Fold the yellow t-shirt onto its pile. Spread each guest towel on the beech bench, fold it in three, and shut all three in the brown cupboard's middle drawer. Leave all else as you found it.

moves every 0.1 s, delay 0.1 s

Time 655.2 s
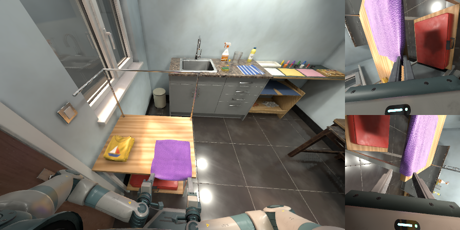C545 R525707301506556583504417556066e603649253 L466706313505562579496579438008e386636281 E504545

hold
R500500500502500500500
R500501500503500499500
R500503500506500499500
R500503500508500499500e494503499
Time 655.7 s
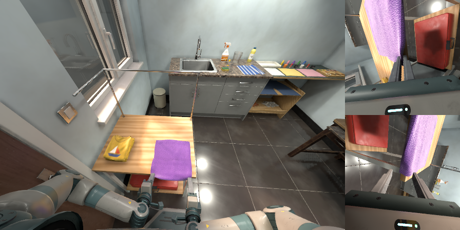C545 R525707301506554584504416554066e602649253 L466706313505562579496579438008e386636281 E504545

R500504501510500499500
R500504502511500500500
R500504502511500500500
R501504502512500499500
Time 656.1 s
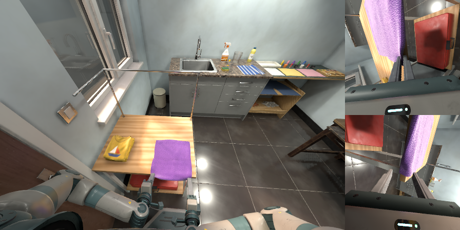C545 R525708302506546588503411546066e600650252 L466706313505562579496579438008e386636281 E504545

R500503502512500499500
R500503503512500499500
R500503505511500499500
R501503507509500499500
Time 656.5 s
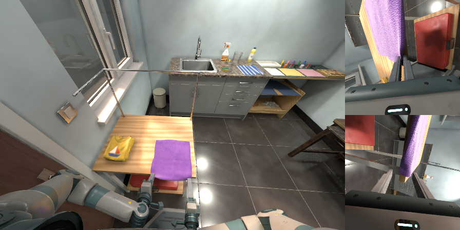C545 R525709303507533594502406533066e596653250 L466706313505562579496579438008e386636282 E504545

R501503510508500500500
R501502512507500500500
R501501514
R501500514503500500500
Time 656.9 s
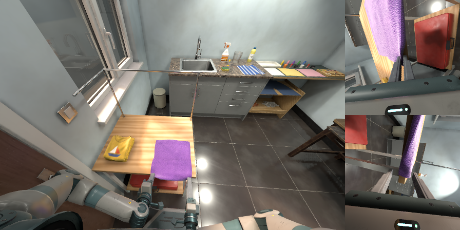C545 R525710306507525597502403525066e594653250 L466706313505562579496579438008e386636282 E504545

R501499512e499498510
R501498510
R501498508
R501498506
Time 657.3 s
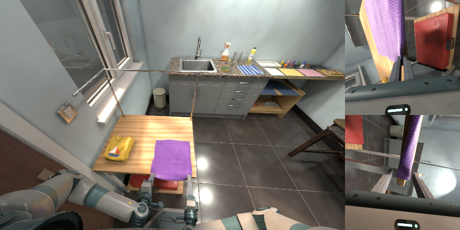C545 R525710310507523597502403522066e593653253 L466706313505562579496579438008e386636281 E504545

R501496503
R501494501
R500492500
R500492499
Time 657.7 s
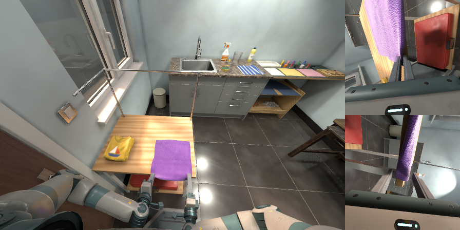C545 R525710312507523597502403523066e594652254 L466706313505562579496579438008e386636281 E504545

R500492498
R500492497
R500492495
R500492494
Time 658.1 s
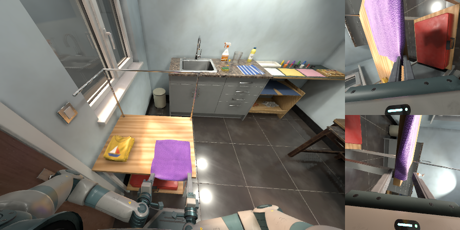C545 R525707311507523597502403523066e595652254 L466706313505562579496579438008e386636281 E504545

R500492493
R500493493
R500493494
R500492495
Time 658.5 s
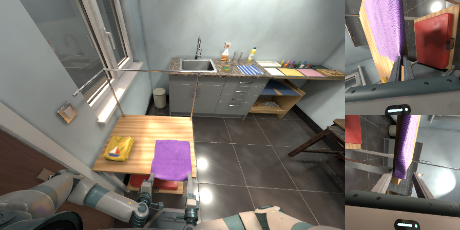C545 R525705310507523597502403523066e596652253 L466706313505562579496579438008e386636281 E504545

R500492496
R500492497
R500492499
R500493500
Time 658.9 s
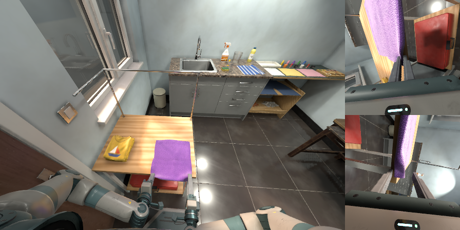C545 R525703308507523597502403523066e597652253 L466706313505562579496579438008e386636281 E504545

R500493502
R500494503
hold
hold
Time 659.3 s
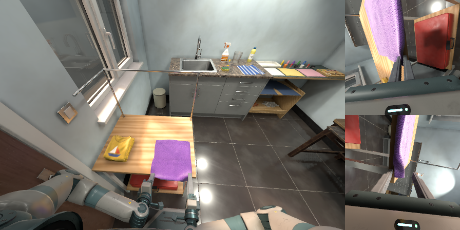C545 R525701309507523597502403523066e597651253 L466706313505562579496579438008e386636281 E504545

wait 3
R500499498
R500499497
R500499495
R500499494e500500501
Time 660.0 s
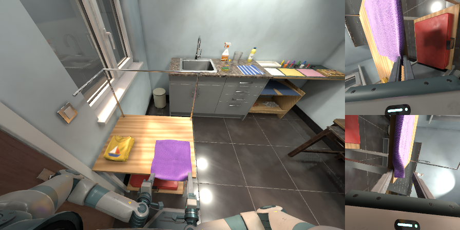C545 R525700309507523597502403523066e597651253 L466706313505562579496579438008e386636281 E504545

R500499493
R500499494501499499500
R500499494
R500499494
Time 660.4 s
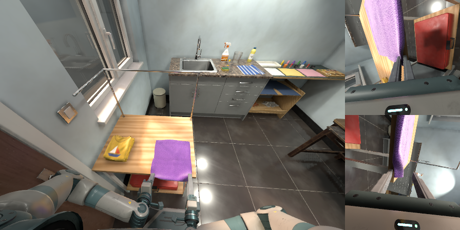C545 R525700307507522597501403522066e597651253 L466706313505562579496579438008e386636281 E504545

R500499494500500500500
R500499495
hold
hold
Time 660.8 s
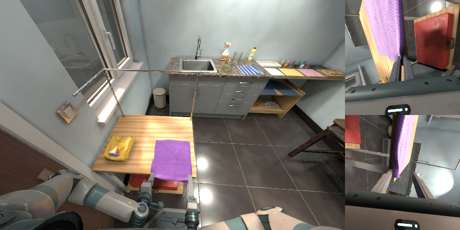C545 R525700306506522597501402522066e597652252 L466706313505562579496579438008e386636281 E504545

hold
R500502498500500500492
R500504498500500500483
R500505498
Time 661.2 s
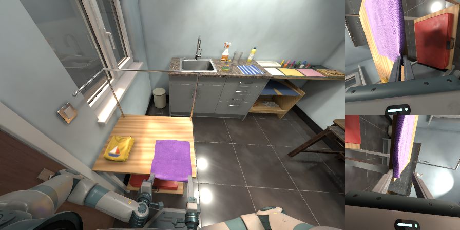C545 R525700306507522597501403522058e597652252 L466706313505562579496579438008e386636281 E504545

R500505498500501500491
R500505498
R500506499500500500492
R500506499
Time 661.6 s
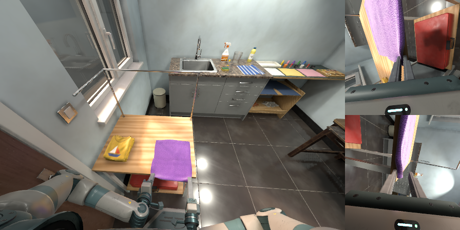C545 R525702305507522597501403522040e596652251 L466706313505562579496579438008e386636281 E504545

R500505499500500501491
R500505498
R500505499500500500490
R500505499500500500490
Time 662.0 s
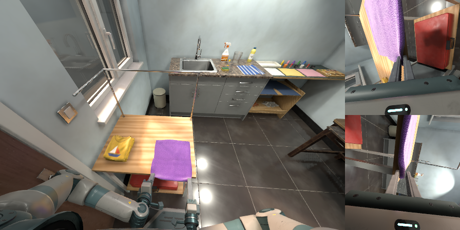C545 R525704305507522597502403522013e595653251 L466706313505562579496579438008e386636281 E504545

R500505499500500500494
R500505498500500500494
R500505498
hold
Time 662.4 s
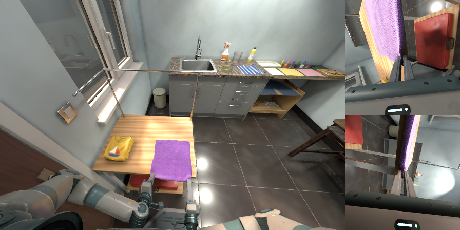C545 R525706305507522597502403522009e595653250 L466706313505562579496579438008e386636281 E504545

hold
hold
R500500499
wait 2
R500495499498500500500 L500496499499500500500
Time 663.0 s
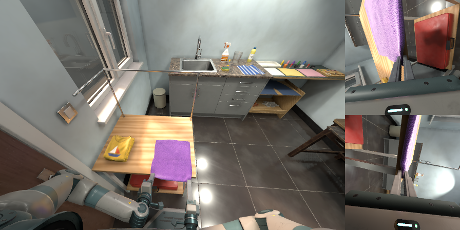C545 R525707305507522597501403522009e594653250 L466706313505562579496579438008e386636282 E504545

R500491499495500501500 L500492500497501500500
R501485501492500501500e513493509 L500487501494501501500
R501481502489500501500e516491512 L501483502492500501500
R501478504488500501500 L501480503491500501500
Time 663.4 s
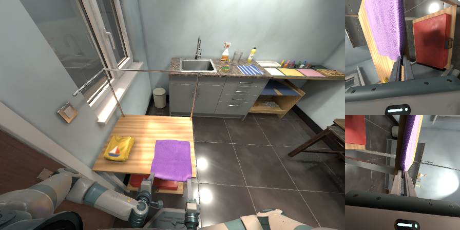C545 R525704305507528596502404528009e596652251 L466704314506565576495576436007e385635283 E504545

R501478505487500501500 L501479504490500501500e495485517
R500478506487500501500 L500479506490500501500e495484519
R500478508487500501500 L500480507490500501500e496484520
R501478510487500501500 L501481509490500501500
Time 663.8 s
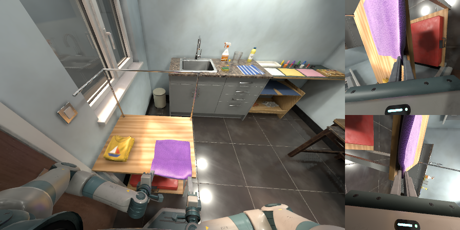C545 R525698307507542591503409542008e601649255 L466698315505572569495569428007e383631287 E504545

R501479511487500501500 L501481510490500501500
R501480513487500501500 L501481511490500500500
R501481514487500501500 L501482512490500501500
R501481515487500501500 L501483513490500501500
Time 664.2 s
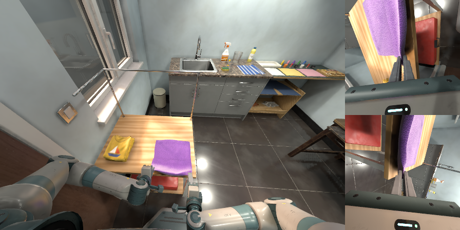C545 R525690311506556582504417556006e605645261 L466691319504580559494559420007e381624294 E504545

R501482516487500501500 L501484515490500501500
R501483517487500501500e504487526 L501484515490500500500
R501485518487500501500 L501485516490500500500
R501486520487500501500 L502486517490500500500
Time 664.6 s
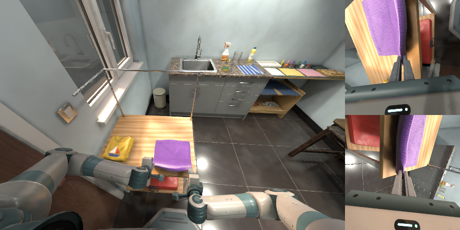C545 R525686316505566575505425566006e606643266 L467687323504586551494551415007e381620299 E504545

R502487520486500501500 L502488518490499501500
R502488521486500501500 L502489519490499501500
R502489522486500501500 L502490519490500501500
R501490522486500501500 L502491520489500501500
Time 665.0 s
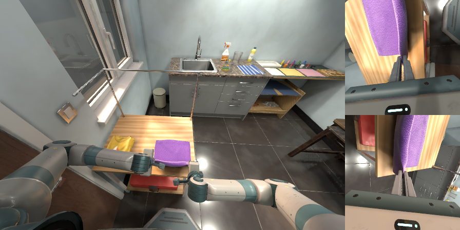C545 R526682323505578562506437578006e607638276 L467683330503591541494541409007e381613306 E504545

R501492523487500501500 L501493520489500501500
R501493523487500501500 L502494520489500500500
R501495524486500501500 L502495521490500500500
R502496524486500501500 L502496521490500500500e506483516
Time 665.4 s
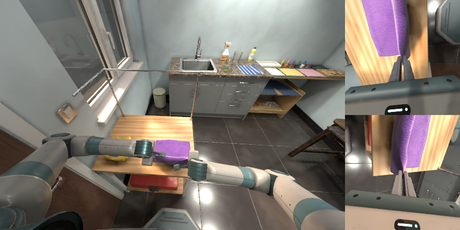C545 R526680331504586550506450586006e606633283 L467682336502596529493530405007e382608310 E504545

R502497524486500502500 L502497521490500501500
R502499524487500502500 L501499521490500501500
R502500525487500502500 L501501521490500501500
R501502524487500501500 L501502521490500501500
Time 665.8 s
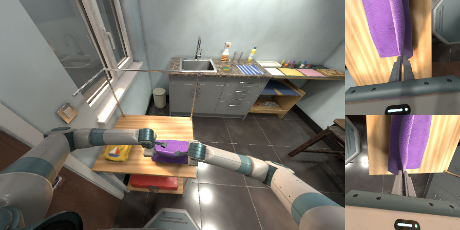C545 R527680339503593537507463593006e605629289 L468682343501598519493519402007e384603315 E504545

R501503524486500501500 L501503520490500500500
R501505523486500501500 L502504520490500500500
R501506523486500502500 L501505520490500500500
R502507521487500502500 L501507520490500501500
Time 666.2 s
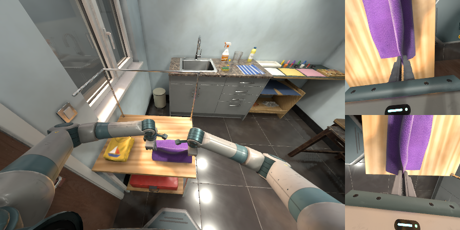C545 R527682346502598522507478597006e602625295 L468683350501600508493508401007e388602318 E504545

R502508521487500502500 L502508519490500501500
R502510520487500501500 L502509518490500501500
R501511520487500501500 L502510517490500501500
R501512519487500501500 L501511516490500501500
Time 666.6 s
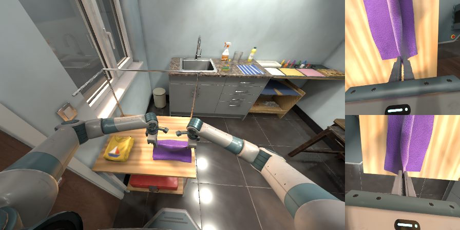C545 R528685352501600509507491599006e599623299 L469686355500600498493498400007e392601321 E504545

R501514518487500501500 L501513515490500501500
R501515517487500501500 L500514514491500501500
R501516515487500501500 L501514513491500501500
R501517514487500501500 L500515512491500501500
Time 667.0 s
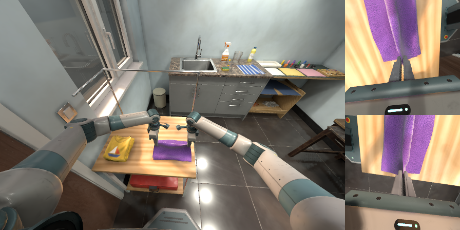C545 R528690359499600492507508599006e590621306 L469691361499599486493485401007e401602324 E504545

R502517513487500501500 L501516511490500500500
R501518511487500501500 L501517510490499500500
R501519510487500501500 L501517509490499501500
R501517508488500501500 L501516507491500501500
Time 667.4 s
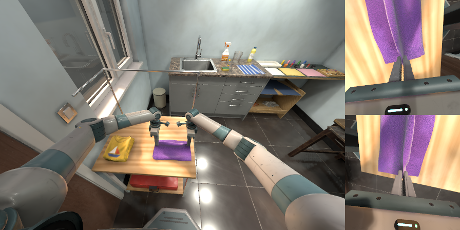C545 R528695363498598479507521598006e583619310 L469696364499597476493476403007e408604326 E504545

R501516505490500501500 L500514505492500501500
R501512503492500501500 L500511503494500501500
R500509501495500500500 L500508501496500501500
R500505500497500500500
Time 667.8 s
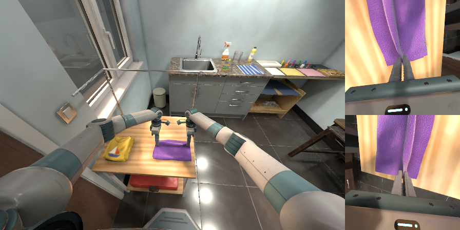C546 R528701365497595468507533594006e573617314 L469701366498594467494467406007e417606327 E504545

L500502499
hold
hold
hold
R501499501 L500499501
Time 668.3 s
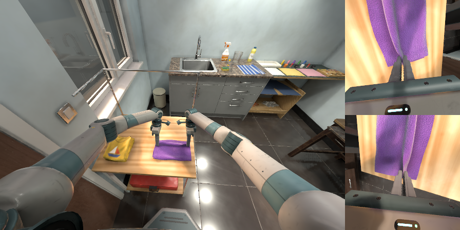C545 R528702365497594466507534594006e569616315 L469702366497594466493466406007e420607328 E504545

R501498503501499499521 L500499503500500500520
R501498507503499499500 L500498507502500499500
R501497510505499499510 L501497511505500499517
R501497514508500500500 L501497514508500499500
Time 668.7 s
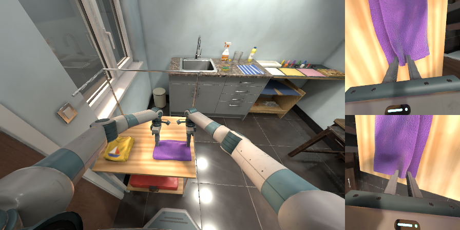C546 R528702366498594467506533594030e569615316 L469702368498594467493467406030e421607328 E504545

R501497516510500500500 L502498517510500499500
R502498518511500499500 L502498519511500499500
R502498520511500499500 L502498520511500499500e497494503
R501497517511500499500 L501496517511500500500e494494502
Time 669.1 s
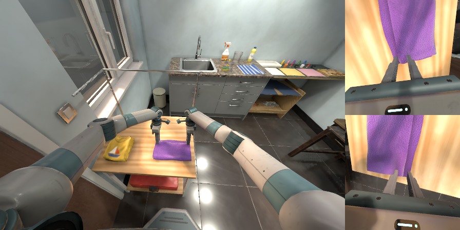C545 R529701372499597477506523597030e571615315 L470701373499597477493477403030e419606328 E504545

R501494513511500500497 L500495513511500500497
R501490506509500500500e517499498 L501490507510500499500
R501486502508500500496 L501485502508500499500
R500484498507500500500 L501483498507500499500
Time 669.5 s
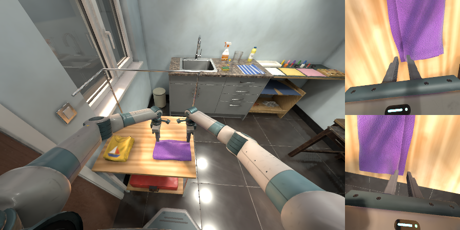C546 R529699376500599488506512599025e575615314 L470699378499599488493488401027e415604328 E504545

R500484496506500500500 L500484496506500499496
R500486494505500500500 L500486495505500500500
R500487492505500500496 L500487494504500500500
R500489490504500500500 L500489492504500500500
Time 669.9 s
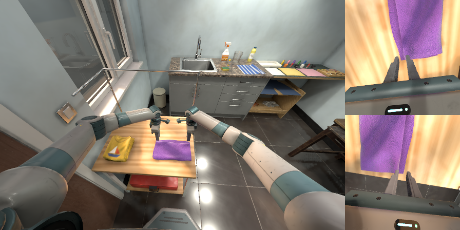C545 R529695376500600495506505600021e581615313 L470695377500600495493495400023e409602327 E504545

R500490487504500500497 L499490491504500499495
R499491485504500500500 L499491489504500499500
R499492484504500500500 L499492488504500499500
R499493484504500500500 L499493488504500500500
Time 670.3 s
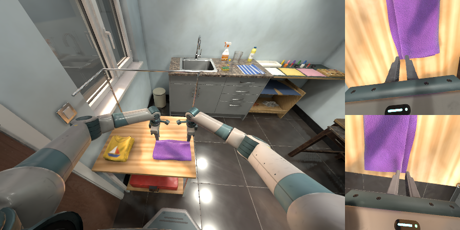C545 R529691371500600500506500600018e588617310 L470691374500600500493500400018e403601326 E504545

R499494485503500500500 L500495489
R500496487 L500496491503500500500
R499498489501500500500 L500497493
L500498495
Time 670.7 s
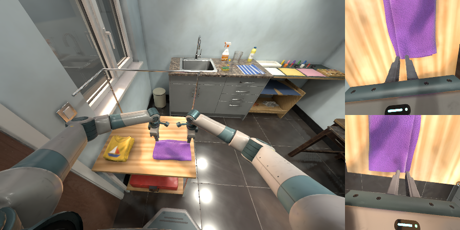C545 R528690368500600503506497600018e591618308 L469690372500600503493503400018e400601325 E504545

hold
hold
hold
R500499494501500500497 L500499493500500500497
R499499488 L501499487501500500500
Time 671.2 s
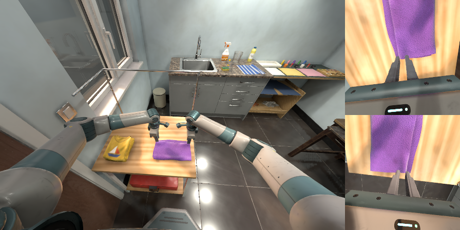C545 R528690367500600503506497600018e592619307 L469690371501600503493503400018e399601324 E504545

R498500479502500499500 L501500478502500500500
R497502474503500499500 L501502473503500500500
R496505470503500500496 L501504469503500500500e490505492
R496507469503500500496 L501507468503500500496e490506491
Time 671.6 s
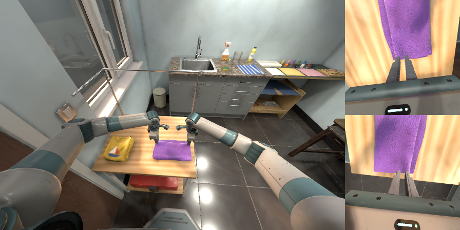C546 R528690362501600505506495600015e594620305 L469691366501600505493505400015e397602322 E504545

R497509472504501500500 L501509470503500500500
R497511475504500500500 L501511473503500500500
R497513479504500500500 L501513478504500500500
R498515483504500500500 L501514482504500499500
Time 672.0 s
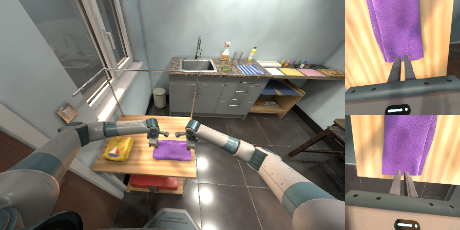C545 R526694353501600510507490599011e597625299 L470694356500600509493509401011e393605319 E504545

R499516488 L500515487504500499500
R499516492503500500503 L500516491503500500503
R500517497 L500517495
R500517499502500500496 L501517499501500500496
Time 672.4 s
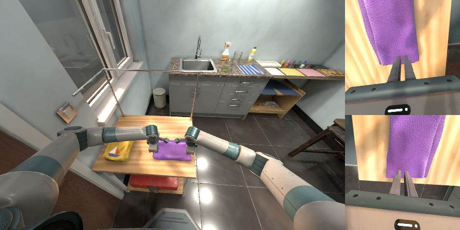C545 R526699349501599513507487599014e598628296 L470699352501599513493513401014e392609316 E504545

R501515501 L501515501
R500512501 L501512501
L500507501
R500503500500500500497
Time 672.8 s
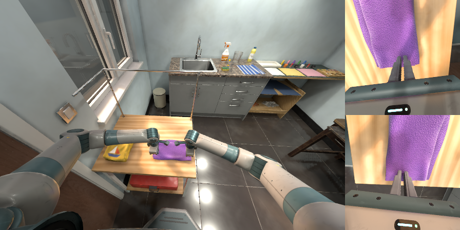C545 R526704350501599514507486599009e597629294 L470704352501599513493513401008e393611316 E504545

hold
R501500500500500500507
hold
hold
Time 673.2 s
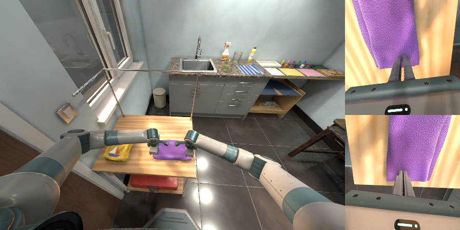C545 R526705350501599514507486599007e597629295 L470704353501599513493513401008e393611316 E504545

R500500499
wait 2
R500501499
R500502499 L500502500501500500500
hold
L500501500
L500500500
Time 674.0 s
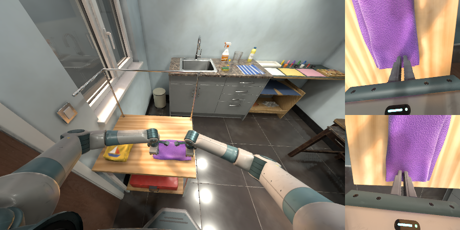C545 R526705350501599514507486599007e596630295 L470705353501599514493514401008e393611316 E504545

R500500499
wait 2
R500501497 L500500498
R500501495 L500500496
R499501492 L499500493
R499501488 L499501489
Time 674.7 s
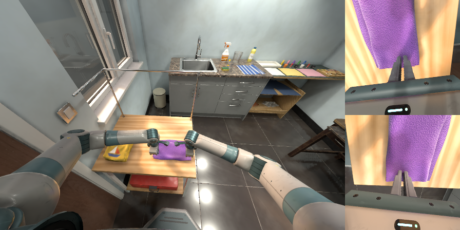C545 R526705349501599514507486599007e597630294 L470705353501599514493514401008e393611315 E504545

R499501485 L499501485
R499502482 L499502482
R499502480 L499502480
R499503479 L498503480
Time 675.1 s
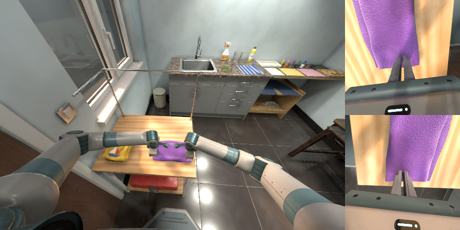C545 R526705345501599515507485599007e598631292 L470705349501599515493515401008e392612314 E504545

R499503479499500500500 L498503480
R499503479 L498503480
R499503479 L498503479
R499503479 L498503478
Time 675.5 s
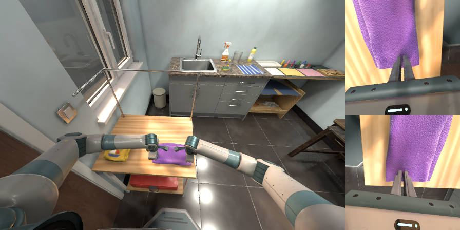C545 R525705340501599515507485599007e599632290 L469705344501599515493515401008e390613312 E504545

R499503478 L499503478
R499503478 L498504478
R499504478 L498504478
R499504478 L498504479
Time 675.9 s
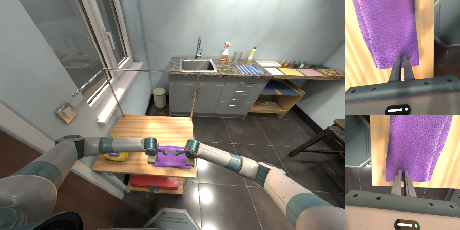C545 R525705334501599515507485599007e600634287 L469705338501599515493515401008e389614310 E504545

R499504478 L498504478
R499503478 L498504478
R499503478 L498504478
R499504478 L498504478
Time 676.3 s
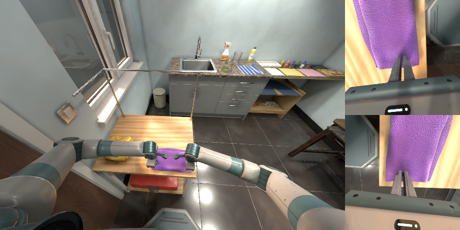C545 R524705329501599515507485599007e601635284 L469705332501599515493515401008e387616308 E504545

R498504478 L498504478
R498504477 L498504477
R499504478 L498504478
R499504480 L498504480
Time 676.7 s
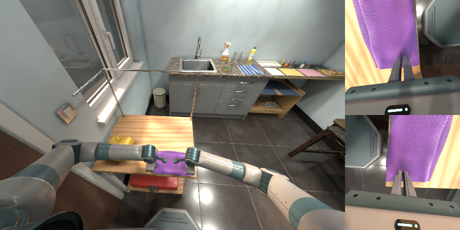C545 R524705324501599515507485599007e602636282 L468705328501599515493515401008e386617306 E504545

R500504483 L498504483
R500503486 L498504486
R500503489
L499504492
